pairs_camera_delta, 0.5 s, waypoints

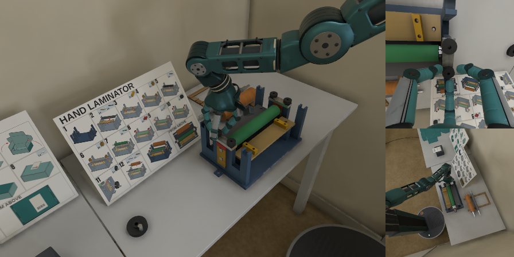R 72 5 801, -7 77 63, -97 9 -22, 34, tips 0 -25 152, 22 12 152, -22 13 153. Base. Camera 695, -7 -75 -66

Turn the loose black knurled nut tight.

position x=+2 y=+2 z=-1 rotation rx=-4.7 ry=-51.1 rz=-44.6 grip=+1 thumb thumb_x=+0 thumb_y=+0 thumb_z=+0 index index_x=+0 index_y=+0 index_z=+0 middle middle_x=+0 middle_y=+0 middle_z=+0 | base forward=+0 left=+0 turn_left=+0.0
